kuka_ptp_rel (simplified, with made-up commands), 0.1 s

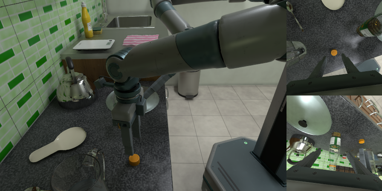R joints 88 31 -115 124 -161 79 -74, 657 -101 157, 79 8 -61, -10 99 0, 112. L joints 91 15 -114 64 -78 70 16, 737 107 90, -1 -1 -100, -51 -86 1, 62. Torso joints 691. Camera 803 532 530, -20 -82 -53, -96 27 -4

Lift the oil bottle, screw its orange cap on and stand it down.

R: PTP_REL {A1 -0.04, A2 0.08, A3 -0.02, A4 -0.16, A5 -0.05, A6 -0.21, A7 -0.06}
L: PTP_REL {A1 -0.15, A2 -0.10, A3 0.00, A4 -0.19, A5 -0.05, A6 -0.06, A7 -0.06}
